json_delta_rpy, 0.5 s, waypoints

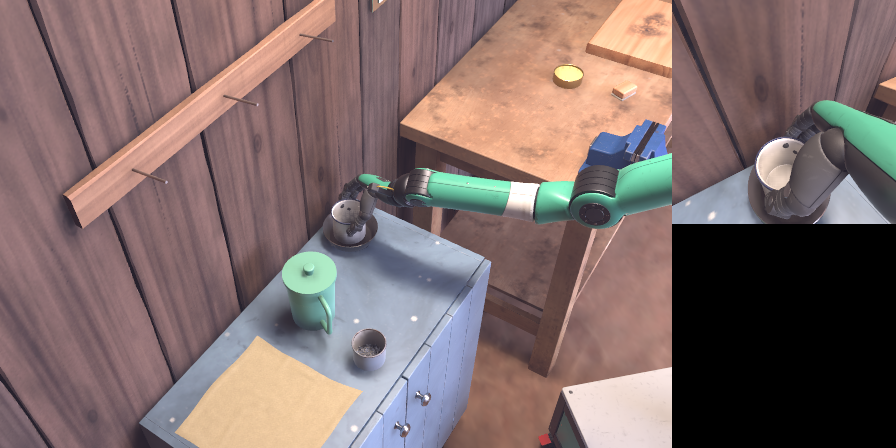R 804 -489 78, 56 0 -83, 0 -100 0, 73, tips 23 11 153, 30 103 154, 5 105 154. Camera 1007 772 1414, -9 -68 -73, -98 18 -4

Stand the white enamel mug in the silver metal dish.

{"arm": {"position": {"x": -0.4, "y": 0.7, "z": -10.7}, "rotation": {"roll": 0.0, "pitch": 0.0, "yaw": -0.1}, "grip": 0.59, "thumb": {"thumb_x": -0.4, "thumb_y": -1.1, "thumb_z": 0.0}, "index": {"index_x": -0.3, "index_y": 1.2, "index_z": 0.1}, "middle": {"middle_x": -0.7, "middle_y": 0.2, "middle_z": 0.3}}}
